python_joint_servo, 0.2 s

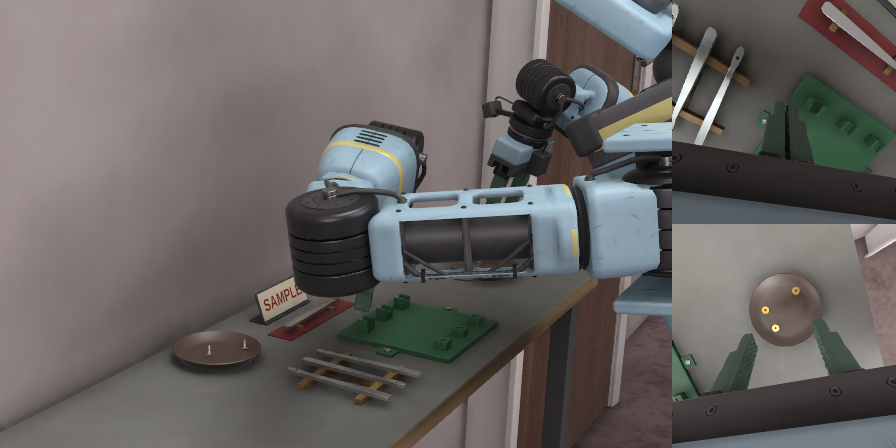R joints 90 61 -47 129 -109 104 64, 462 -299 117, 30 -3 -95, -12 -99 -1, 60. L joints 112 28 -81 108 -105 97 97, 496 95 67, 14 3 -99, 33 -94 2, 2. Torso joints 353. Base. Camera -168 1344 570, 48 -84 -27, -87 -50 3
right.servo_j([1.564, 1.061, -0.818, 2.249, -1.898, 1.810, 1.120])
right.gripper.move(0.060)
left.servo_j([1.954, 0.491, -1.421, 1.882, -1.826, 1.685, 1.699])
left.gripper.move(0.002)
torso.move(0.353)
base.move(0.000, 0.000, 0.000)

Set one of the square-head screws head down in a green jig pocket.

right.servo_j([1.565, 1.062, -0.817, 2.250, -1.897, 1.810, 1.121])
left.servo_j([1.969, 0.440, -1.448, 1.977, -1.839, 1.621, 1.532])
left.gripper.move(0.004)
